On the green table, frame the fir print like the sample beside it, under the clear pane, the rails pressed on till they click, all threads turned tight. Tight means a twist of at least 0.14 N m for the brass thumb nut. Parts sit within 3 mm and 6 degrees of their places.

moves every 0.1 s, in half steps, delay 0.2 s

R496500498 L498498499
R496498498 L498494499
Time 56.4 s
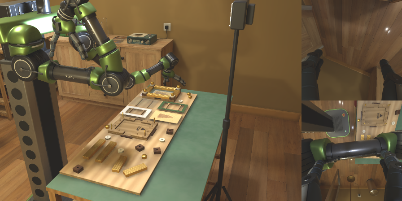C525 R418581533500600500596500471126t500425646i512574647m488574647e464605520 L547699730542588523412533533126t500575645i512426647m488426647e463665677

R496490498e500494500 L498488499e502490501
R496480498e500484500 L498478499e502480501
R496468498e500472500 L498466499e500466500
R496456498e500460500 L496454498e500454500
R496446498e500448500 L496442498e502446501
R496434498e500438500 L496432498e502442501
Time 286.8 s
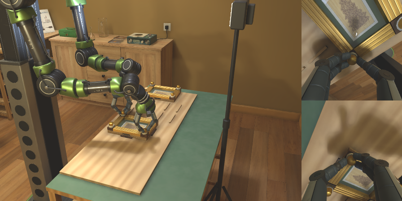C525 R494671536494600499404494473013t500482644i512511646m488513646e394614543 L466671582505600502408505461013t500519644i512489646m488488647e414616644

R498498504500362500500 L497500501500364500500
R498500506500342500500 L497498501500344500500
R498498504503336499500 L500498500498338499500
R498498504503334499500 L500498500498338499500t500498500
R499496502504336500500i500499499 L501498498496340498500t500498500
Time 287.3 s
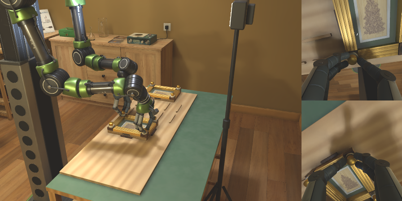C525 R493671536495600494435492424017t500480644i512513646m488514646e400613541 L466671583503600506444507417018t500521645i512487646m488486647e408616650

R498496504504346500500t500498501i500501500 L501496498496350498500t500501501i500499501m500501500
R498496504504384502500t500503500i500498500m500496499 L499496497496388498500t500498500i500501500m500503499
R498498504502436501500t500508497i500494498m500493497 L499496497497438497500t500493498i500505499m500507498
R499498502500512500500t500512496i500491497m500491497 L496498498497510497500t500488495i500510496m500511496
R499498502500576500500 L496498498499574497500t500494498i500505498m500507498
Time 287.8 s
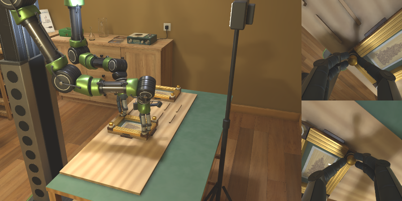C525 R494671536502600494532494406017t500479645i512513646m488514646e413608538 L466671583496600506541507409018t500522645i512486646m488487647e400616657

R499498502500624500500i500491497m500490497 L496498498500620500500
R499498502500650500500i500492497 L496496498498646499500t500494498
R499498502500660500500t500507498i500494498m500492497 L496498498497656501500
R499498502501664498500t500506498i500495498m500493497 L496498498497662501500t500492498i500504499m500506498
R499498502501666498500t500508498m500492497 L496498500497664501500t500491497i500505498m500507497
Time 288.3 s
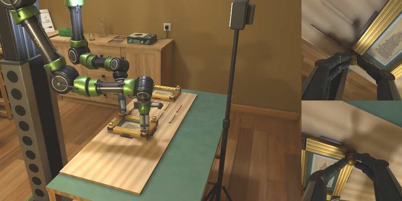C525 R494671536499600493492493401012t500482644i512511645m488512646e408610539 L466671583500600507503507400013t500520645i512490645m488489646e402616655

R499498502502662496500t500507497m500493497 L496496500497660501500t500492497
R501498503502628496500t500503499i500498499m500497499 L496496500499626502500t500497499i500502499m500503499
R501498503502580496500t500499500i500501500m500501500 L496496500499578502500t500501500i500499500m500499500
R501498503501502498500t500498500i500502500m500502500 L497498501501502503500t500502500i500499500m500499500
R498498504500428500500 L499498502499430502500
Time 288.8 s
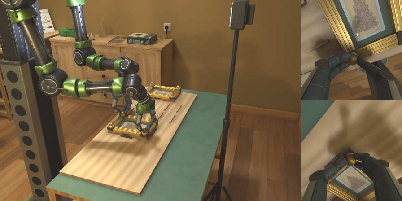C525 R494671536493600497409492459013t500482644i512511646m488512646e396614542 L466671582506600503415507447013t500519644i512489646m488489646e411616646

R497498503500374500500t500499500 L500498500500378500500
R498498504501348498500t500501500 L500498500500350500500
R499498502503338497500 L498498499500340500500t500499500
R499498502503334497500t500502500 L498498499498338499500
R499496502503336499500i500499500 L498498499498340499500
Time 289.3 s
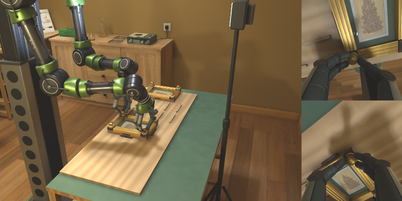C525 R493671536494600495430492429017t500480644i512514646m488514646e399613541 L466671583504600506439507421017t500521644i512487646m488487647e408616649

R499496502503340499500t500498501i500500501 L500498500496344498500t500502501i500500501
R498496504504372502500t500501500i500499500m500498500 L501498498496376498500t500498500i500501500m500502499
R497498503504416502500t500507498i500496498m500495498 L499498497494420498500t500493498i500505499m500506498
R498498504502490501500t500512496i500491497m500491497 L497498497496490498500t500487495i500509496m500510496
R499498502500558500500t500511496m500491497 L496498498498556499500t500492497i500506498m500508497
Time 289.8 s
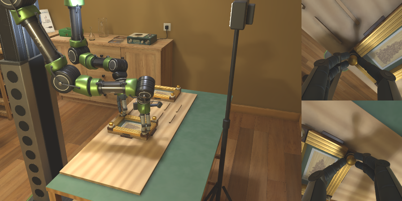C525 R494671536502600493528493404018t500479645i512514646m488514646e412608538 L466671583497600507537508408017t500522645i512487646m488487646e400616657

R499498502500612500500m500491497 L496496498501608498500t500494498m500508497
R500498500500644500500m500490497 L496496498500640500500i500504499
R500498500500658500500 L496496498498654499500m500507498
R500498500500664500500 L496496498497660501500
R499498502501664498500 L496496500497662501500
